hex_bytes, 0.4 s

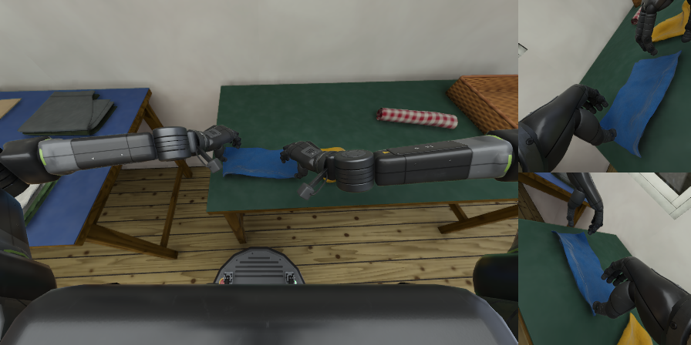R 102 460 302, -9 97 21, -55 -23 80, 47, tips 15 16 125, 21 77 125, 4 78 125, -13 78 121, -28 79 109. L -97 461 365, 11 97 20, -60 22 -77, 47, tips 15 -16 125, 21 -77 125, 4 -77 125, -13 -78 122, -28 -80 109. Base. Head 0 54. Camera 1332, 0 85 52, 100 0 0

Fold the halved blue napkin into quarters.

87F84C8089018E94C683C8008008008008008008008008008008008008008008007DB71582D6FE8E1B21824800800800800800800800800800800800800800800800800800800800800
